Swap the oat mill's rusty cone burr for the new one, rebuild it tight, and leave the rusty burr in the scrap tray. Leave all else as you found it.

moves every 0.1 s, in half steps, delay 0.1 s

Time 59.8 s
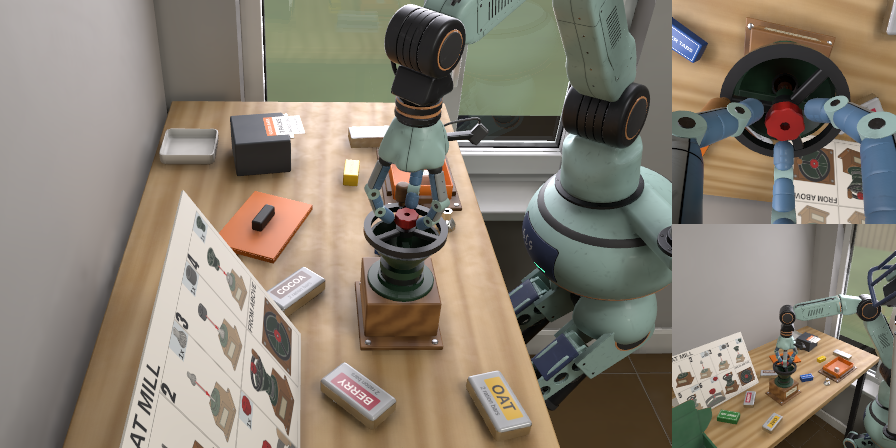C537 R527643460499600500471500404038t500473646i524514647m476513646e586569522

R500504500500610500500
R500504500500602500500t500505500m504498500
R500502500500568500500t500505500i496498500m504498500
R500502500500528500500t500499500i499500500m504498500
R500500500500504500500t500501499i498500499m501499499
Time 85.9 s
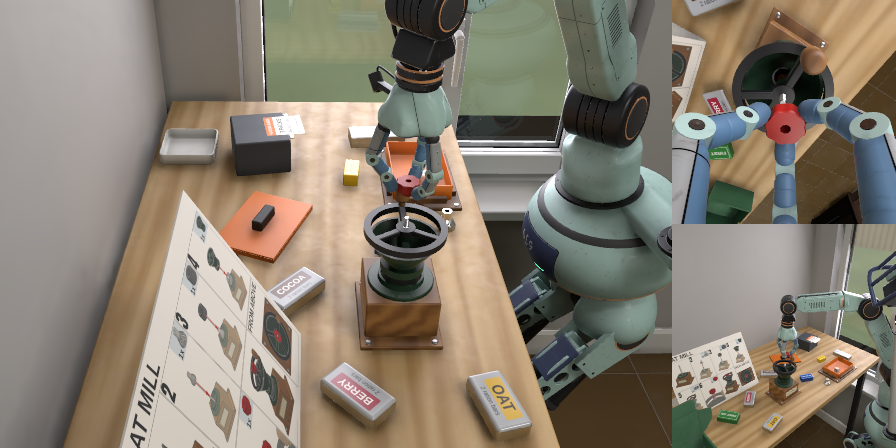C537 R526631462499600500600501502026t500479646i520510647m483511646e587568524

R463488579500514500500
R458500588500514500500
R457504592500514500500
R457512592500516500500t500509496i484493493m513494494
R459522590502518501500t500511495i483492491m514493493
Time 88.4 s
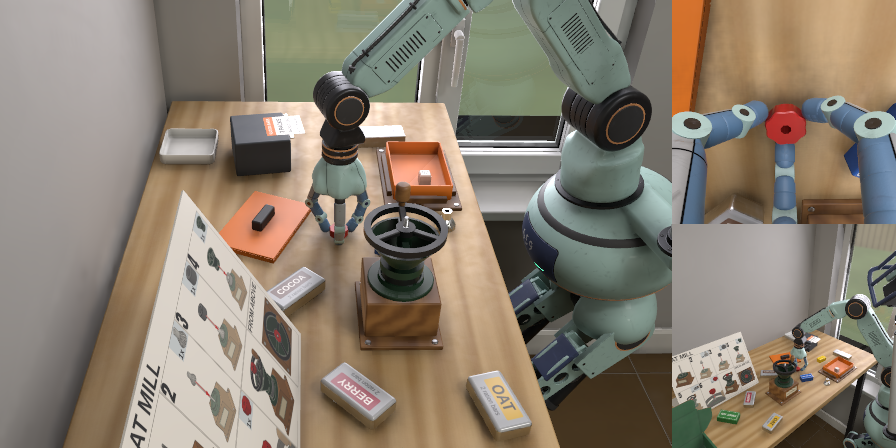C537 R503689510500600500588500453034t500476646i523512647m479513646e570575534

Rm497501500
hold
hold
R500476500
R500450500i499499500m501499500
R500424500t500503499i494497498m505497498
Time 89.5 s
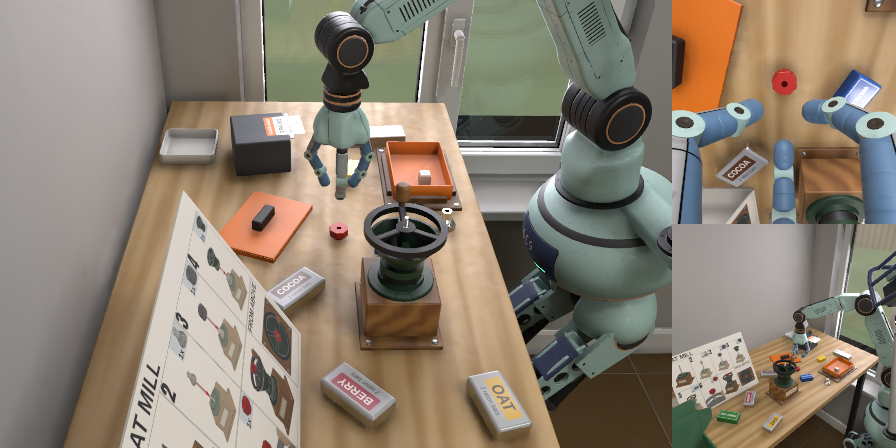C537 R504662510500600500588500453034t500473646i522512646m479512645e580568537

R514404470
R520410457
R529426441
R532440428
R537456419
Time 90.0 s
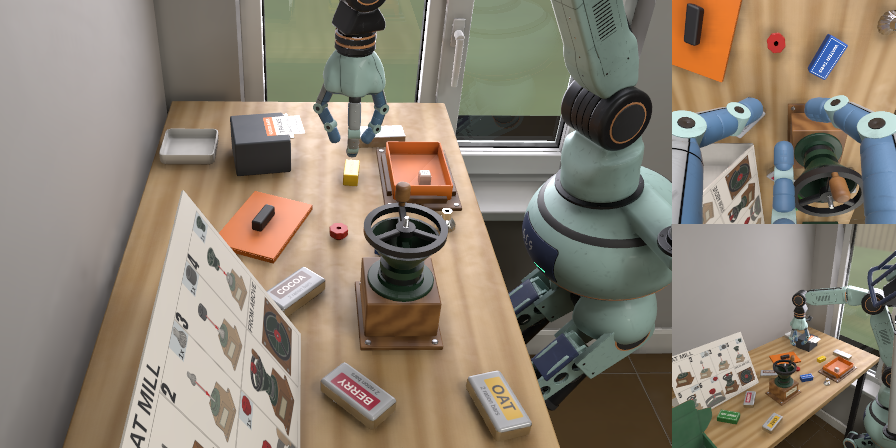C537 R508637500500600500588500452039t500472647i524514647m476514646e587565537

R540470414
R544482409
R544494406
R541500410
R539506415
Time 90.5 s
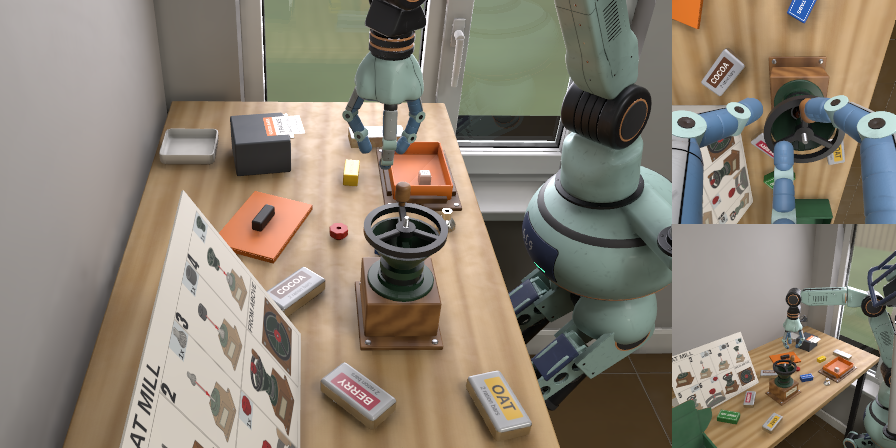C537 R520629476500600500588500452039t500472647i524514647m476514646e588566529

R531526435
R520548457
R509570479
R502580494
R500566500
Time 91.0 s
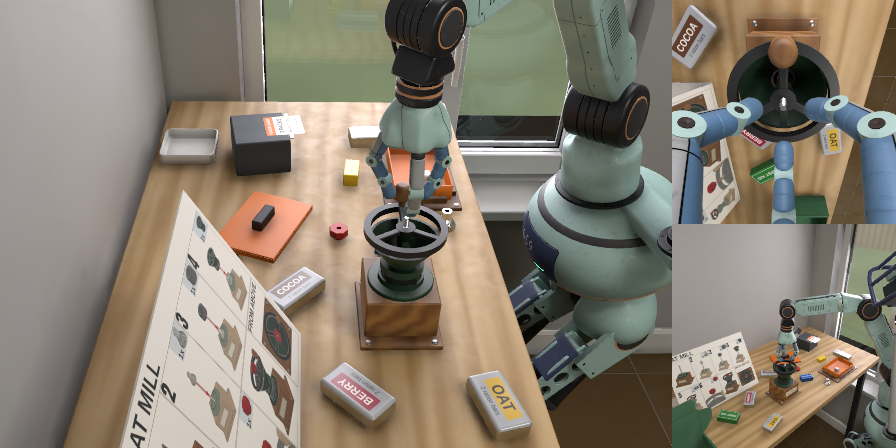C537 R527639460500600500588500453039t500472647i524514647m476514646e587568522

R499542502
R499520502
hold
R500500500
Rt500505500i495497500m504498500
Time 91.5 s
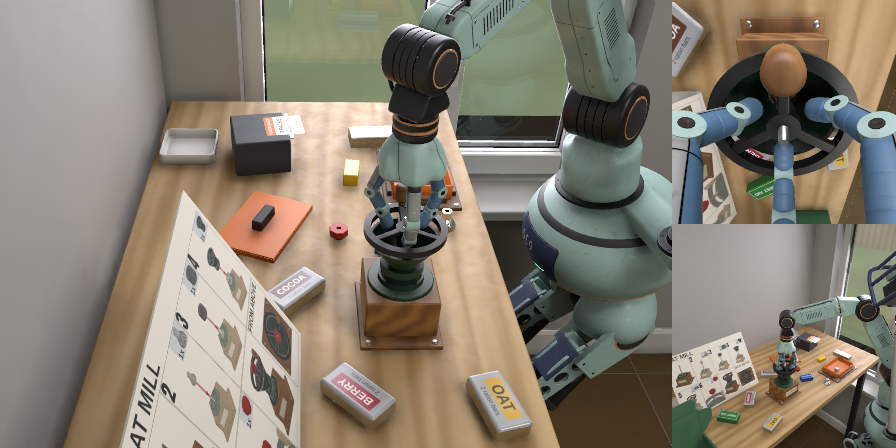C537 R527649460500600500588500452039t500472647i524514647m476514646e585569522

hold
Rt500505500m504498500
Rt500505500i495497500m504498500
Rt500505500i495497500m504498500
Rt500505500i495497500m504498500
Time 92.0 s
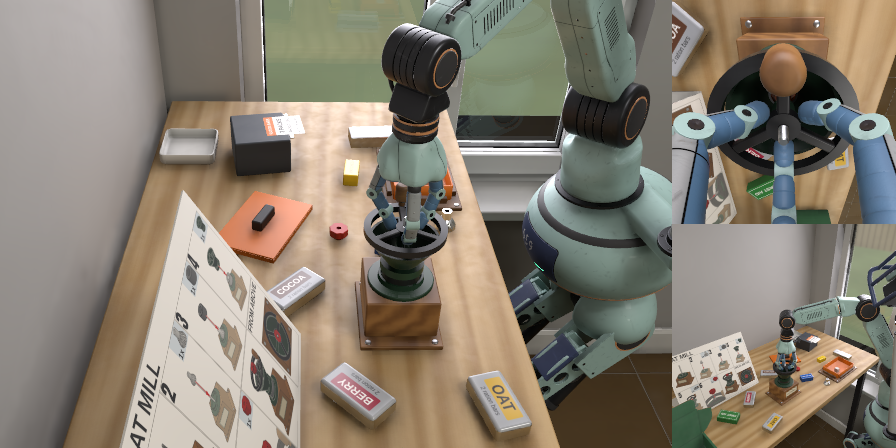C537 R527649460500600500588500453027t500479647i518510647m481511647e585569522

Rt500501500i495497500m501500500
Rt500504498i495497497m505497498
Rt500509496i489494494m511493495
Rt500512494i486492491m515491492
Rt500510496i489493494m512493494
hold
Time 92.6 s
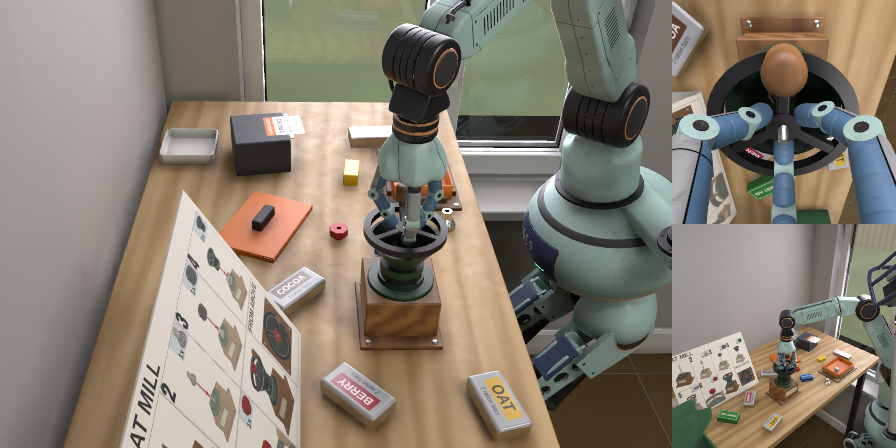C537 R527649460500600500588500453022t500481647i515509647m482510647e585569522

Rt500509496
hold
hold
R500484500
R500468500
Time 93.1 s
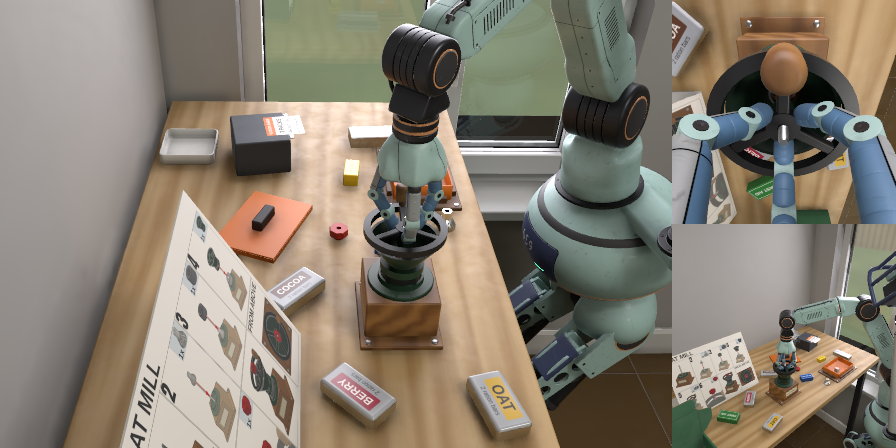C537 R527649460500600500588500452022t500481647i515509646m482510646e585569522

R500458500
R503456503
R511450512502506501500
R523450522502512501500t500511495i488492493m513492493
R544466541500514500500t500512494i486491492m514492492
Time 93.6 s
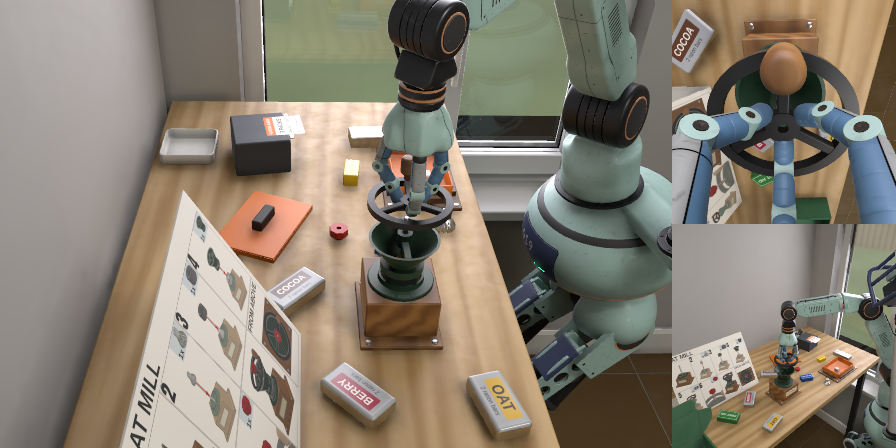C537 R528637462499600500586500450022t500481647i515509646m482510646e588567524

R561486561500514500500t500513494i485491491m516491491
R569498570501516498500
R570504572501516498500m515491492
R569520568501518498500
R563536562501520498500
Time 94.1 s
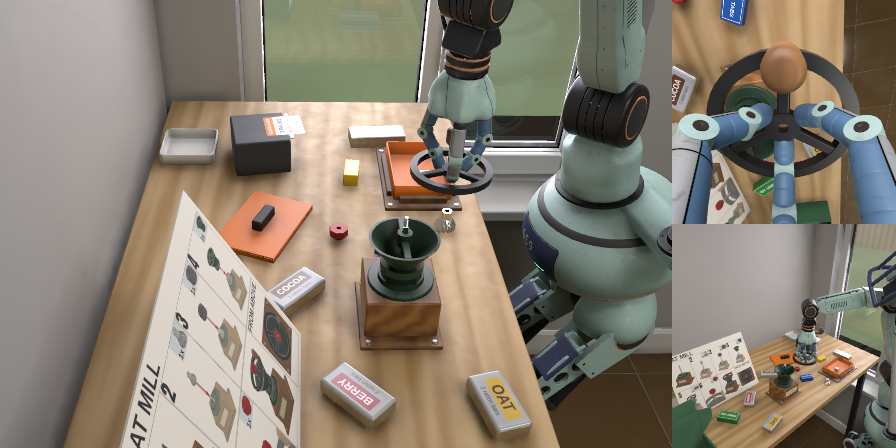C537 R545635479499600500578500437021t500481646i515509646m483510646e602559540

R553558552501520498500
R539576540501520498500
R524590525501520498500
R511598512500518500500
R503598505500518500500
